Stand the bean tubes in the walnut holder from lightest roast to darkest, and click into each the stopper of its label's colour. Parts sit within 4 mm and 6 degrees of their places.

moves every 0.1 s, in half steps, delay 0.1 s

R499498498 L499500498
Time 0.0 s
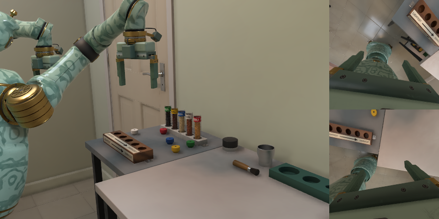C514 R482537489501600501583500445110e435511535 L393550548499600500583501444110e334494590

B501499497
B502497490
B504495480
L502498499 B506493470
B507490461
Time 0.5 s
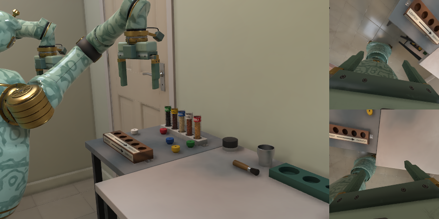C514 R484537483501600500581500441110e438511532 L397550545499600499581500441110e339494590

B508488453
B510486445
B512484438
B513482432
B513481427
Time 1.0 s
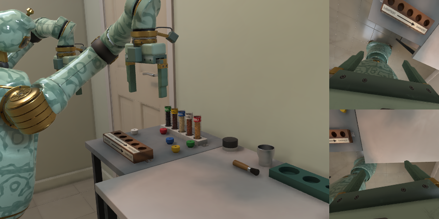C514 R492537453501600500567500426110e455511512 L419550532499600500567500426110e369494588

B513480425
B514479423
B514479422
B514480422
B514480423
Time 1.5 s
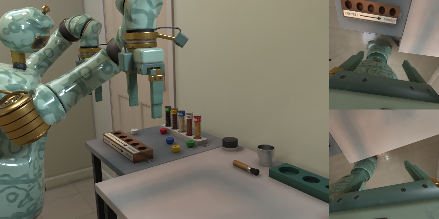C514 R491537408501600500542500409110e473511477 L445550505499600500542501409110e412494574

B513481426
B512482431
B512483437
B511485443
B509487451
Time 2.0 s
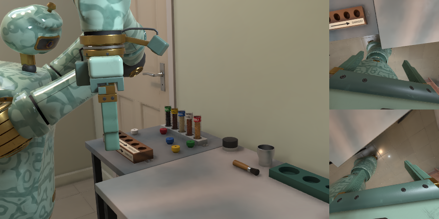C514 R479537370501600500517500401110e480511439 L460550476499600500516501401110e448494549

B508489459
B506492468
B504495477
B502497487
hold
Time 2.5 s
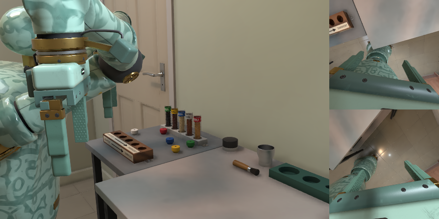C514 R469537353501600500504500400110e479511419 L465550460499600501504501400110e464494533

hold
hold
R500500500
hold
hold
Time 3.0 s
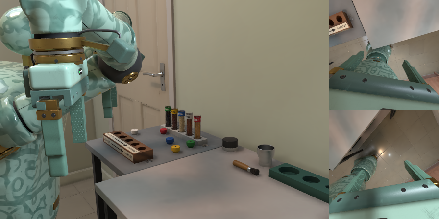C514 R469537353501600500504500400110e479511419 L465550460499600501503501400110e464494532

hold
R497496500 L497496500e504504499
R496484501e496488498 L497484500e503498500
R496468501e489474498 L496468501e490476500
R494454499500500497500e484462499 L494454502500500497500e478456501
R494452499e483460497 L496452501e476450500
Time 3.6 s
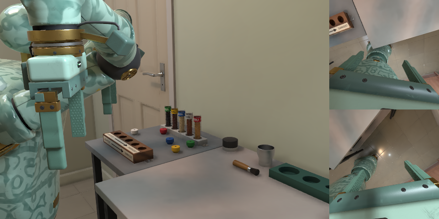C514 R469532353501600500504500400110e476506418 L464544460499600500503501400110e462489532

R497456500e486462501 L499456498e479452498
R501458502e486464501 L502460499e482456499
R500460500e487466499 L501460502e483458500
R500462500e488466501 L498462501e484458499
R502462499500500500500e488466501 L500462500500500500500e484458499
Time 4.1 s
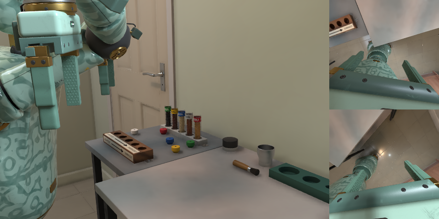C514 R468521353502600500504500400110e473497418 L464533460500600501503501400110e458479532

R503468500498500501500e491472501 L503468500e489462498
R503482500e496484501 L503482500500500503500e494474499
Le500490500
hold
R500498500
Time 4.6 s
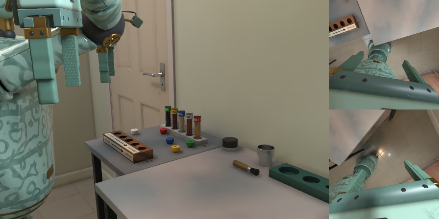C514 R469515353501600500504499400110e471492418 L464527460498600500503501400110e456471531

hold
hold
L502500506500500500460
L507504517500498500460
L516510538500496500460
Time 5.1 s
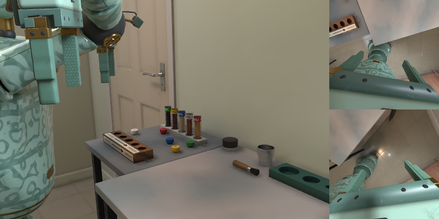C514 R469515353501600500504499400110e471491418 L465527460499600500503500400099e456471532

L525516558500492500473
L533522575500490500500
L539526588502490499500
L541526594502488499500
L540526595500488500500
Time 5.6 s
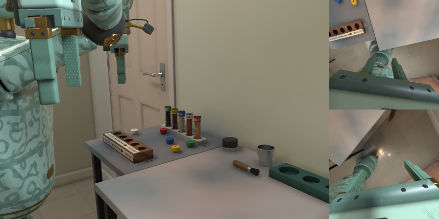C514 R469515353501600500504500400110e471491418 L473533477499600500511500401044e456476547

L540528595500488500500
L540528592502488499500
L540528592502488499500e483542562
L541526594502490499500
L541526594501488502500
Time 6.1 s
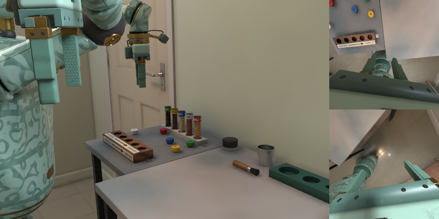C514 R469515353501600500504500400110e471491418 L485542506499600500523500403044e450489571

L540526592501488502500
L541528594502488499500
L541528594502488499500
L541526594502488499500
L541526594502488499500
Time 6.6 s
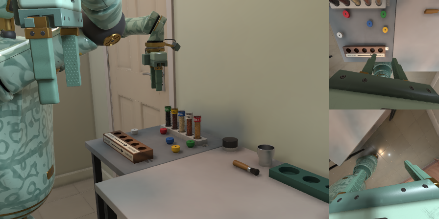C514 R469515353501600500504500400110e471491418 L496549529498600500533500405044e445497580

L540526592502490499500
L540528592502490499500
L541528594502488499500
L543526593502488499500
L542528591500488500500
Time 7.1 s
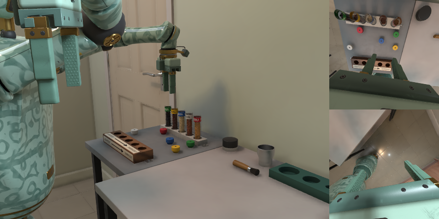C514 R469515353501600500504499400110e471491418 L507557555498600500543501409044e442505586

R500500500501500502500 L540534589500490500500
L539542583502490499500
L533550572503490498500
R497498500 L524552547500494497500
L513546521500498497500
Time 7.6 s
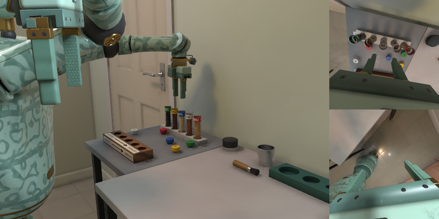C514 R469515353500600500504500400110e471491418 L517568579497600500552501414044e446513584

L506530505
L503514500
L500504497
L499502498
hold
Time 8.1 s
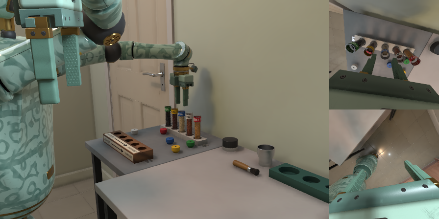C514 R469515353500600500504500400110e471491418 L519576582498600500552501415044e448516584

hold
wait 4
L499496498
hold
hold
L498500501
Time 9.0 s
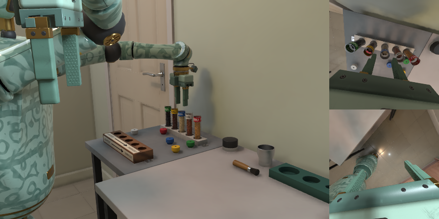C514 R469515353500600500504500400110e471491418 L519576582498600500552501415044e447516584

hold
L499504498
L499510496
L501526494500500497500
L499540496
L499542498
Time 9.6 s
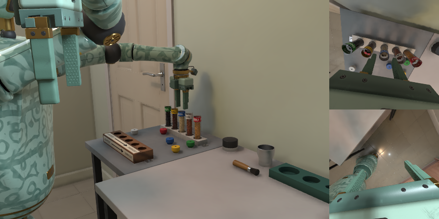C514 R469515353500600500504500400110e471491418 L519580581499600500552500415044e447518584

L500538500
L500524500
L499512498499500498483
L499504498
hold
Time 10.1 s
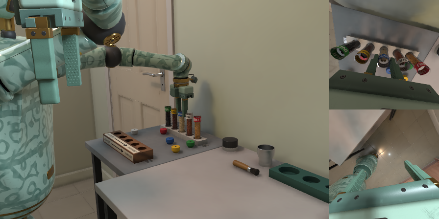C514 R469515353500600500504500400110e471491418 L519588581500600499553499415030e448522584

L498502501501500502495
L498500501
L498494501
L498482501
L497456500
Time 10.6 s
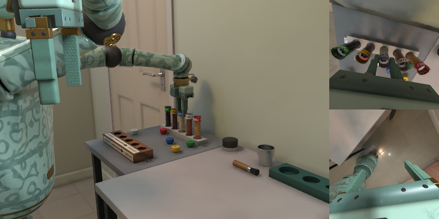C514 R469515353500600500504500400110e471491418 L519587581499600500553500415030e448522584

L490434497
L468426494
L441432491
L416454490e429476545
L401476486
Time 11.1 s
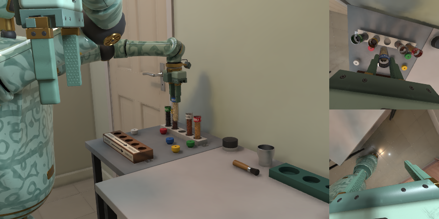C514 R469515353500600500504500400110e471491418 L510570580500600500553500415030e440515589

L392490485
L389498484
L389500484
L391500483
L389500484498498504500
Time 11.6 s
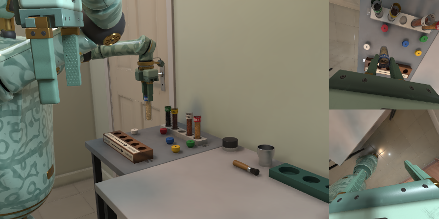C514 R469515353500600500504500400110e471491418 L481568575500600500552500415030e416517600

L389502484
L397508484
L406514487
L434522491e441528494
L462528493e466522495
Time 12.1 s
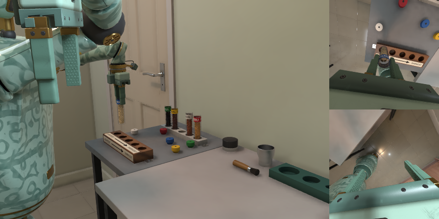C514 R469515353500600500504500400110e471491418 L454571572499600500553500415030e391525602

L485522496e486510498
L494514499e496504498
L498506501
L500502500
hold
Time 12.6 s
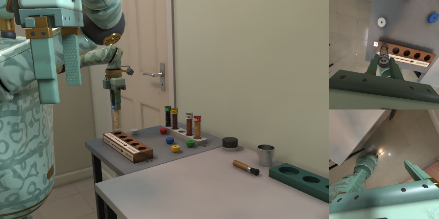C514 R469515353500600500504500400110e471491418 L451575571499600499553500415030e386529602

hold
hold
L499504498
L499510498
L499522498
L499536498
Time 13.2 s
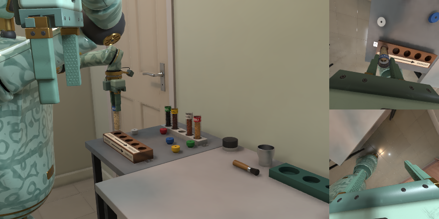C514 R469515353500600500504500400110e471491418 L451577571498600499553500415030e386529602

L500542500
L500542503
L498530501
L498514501
L498506501
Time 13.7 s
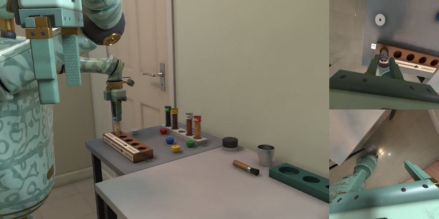C514 R469515353500600500504500400110e471491418 L451587570499600499553500415030e386529602

hold
hold
L500500503501502502514
L500498503
L498492501
L499480498
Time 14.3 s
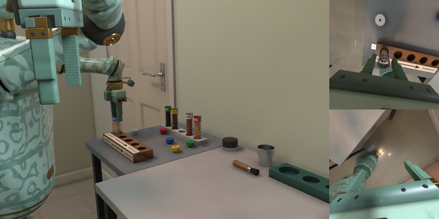C514 R469515353500600500504500400110e471491418 L451587571498600499552500415044e386529602

L502458499e503502500
L509442499
L534442495
L563452488
L590470484
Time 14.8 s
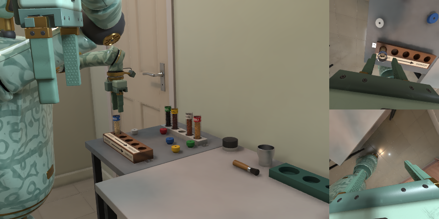C514 R469515353501600500504500400110e471491418 L454576570499600499552500415044e390527602

L604486483
L607494484
L607498484500500497500
L609498483e596468469
L609498483e595472460
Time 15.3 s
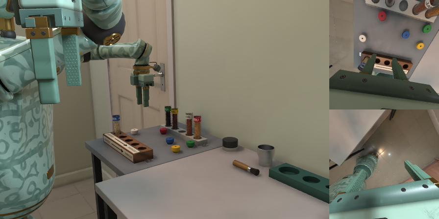C514 R469515353500600500504500400110e471491418 L482571566498600500553501415044e419516599

L610498484e589478455
L610500484
L608502485
L607502484
L603506485
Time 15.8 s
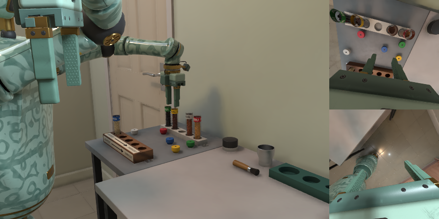C514 R469515353500600500504500400110e471491418 L512571561498600499553501415044e445511585

L592512487
L566520492501500494500
L535526497
L514520502
L504514502
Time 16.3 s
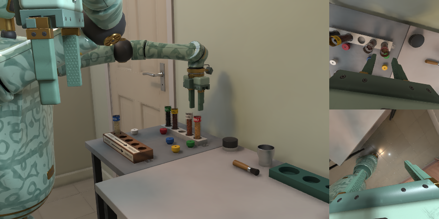C514 R469515353500600500504500400110e471491418 L533576557499600499553500415044e461516568

L500508503
hold
hold
hold
L500500500
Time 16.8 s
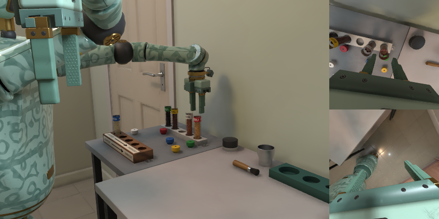C514 R469515353500600500504500400110e471491418 L533578558500600500553500415044e462517568

hold
hold
L498506501
L498518501
L498536501
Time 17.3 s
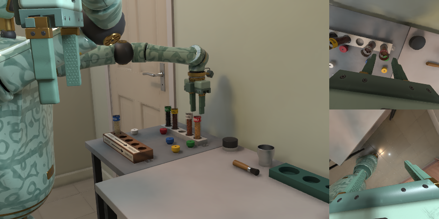C514 R469515353500600500504500400110e471491418 L533579558500600500553500415044e462517568

L501546502
L501536502
L498518501500500500482
L497508500
hold
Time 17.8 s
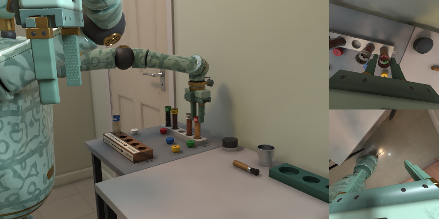C514 R469515353500600500504500400110e471491418 L533588558500600500553500415030e462522568

L499502498
hold
L500496500500500500494
L500486500
L497460500
L492438499
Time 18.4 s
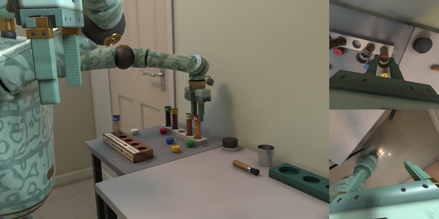C514 R469515353500600500504500400110e471491418 L534586558500600500553500415030e462522568

L473432500e479456525
L448436501
L422454502
L404474501
L396488499
